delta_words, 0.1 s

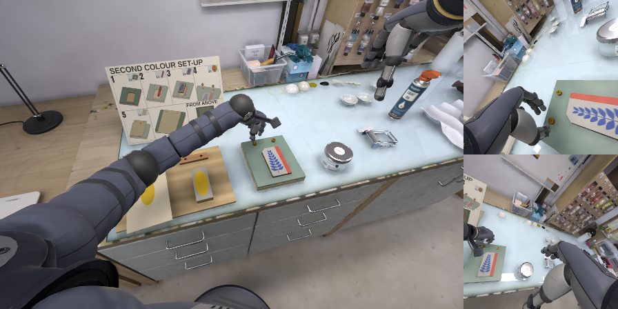R 272 197 354, 0 100 0, 26 0 97, 96, tips 15 -12 123, 21 106 124, 4 106 125, -13 107 122, -28 104 102. L 92 538 536, 0 100 0, -51 0 -86, 27, tips 15 -26 124, 23 -68 125, 6 -68 125, -10 -40 66, -21 -39 60. Base. Camera 619, 0 77 64, 100 0 0

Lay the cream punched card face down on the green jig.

R right 0 L up 14t500500500i501500500m500500500r500500500l500500500 B500500500
